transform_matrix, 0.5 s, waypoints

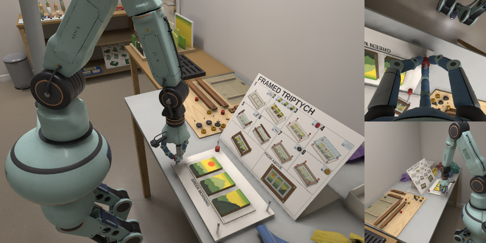R 275 -180 854, 0 -1 -100, 17 98 0, 12, tips 0 -13 146, 13 8 146, -12 7 146. Base. Camera 22 -776 1478, 34 73 -59, 91 -42 -1
matrix: -0.985 0.175 0.004 0.275 0.175 0.985 -0.005 -0.180 -0.005 -0.004 -1.000 0.854; gripper: 0.012; thumb: 0.000 -0.013 0.146; index: 0.013 0.008 0.146; middle: -0.012 0.007 0.146
base: 0.000 0.000 0.000

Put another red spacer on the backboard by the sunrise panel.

matrix: -0.985 0.174 0.005 0.275 0.174 0.985 -0.006 -0.180 -0.005 -0.005 -1.000 0.833; gripper: 0.000; thumb: 0.000 -0.006 0.142; index: 0.002 0.001 0.139; middle: -0.002 0.001 0.141
